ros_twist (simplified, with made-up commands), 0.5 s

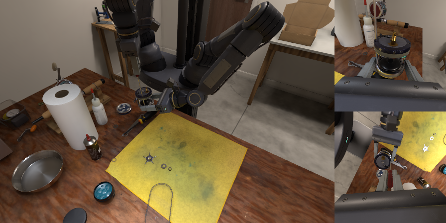R 443 96 247, -3 9 -100, 81 59 3, 11. L 412 99 73, 30 -89 -34, -95 -32 0, 69. Base. Camera 863 514 594, -60 -41 -69, -56 83 0

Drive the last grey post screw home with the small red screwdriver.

right_twist: {linear: {x: -0.003, y: -0.008, z: -0.001}, angular: {x: 0.06, y: -0.21, z: 2.23}}
right_gripper: {position: 0.000}
left_twist: {linear: {x: 0.000, y: 0.000, z: 0.000}, angular: {x: 0.00, y: 0.00, z: 0.00}}
left_gripper: {position: 0.059}
cmd_vel: {linear: {x: 0.000, y: 0.000}, angular: {z: 0.000}}
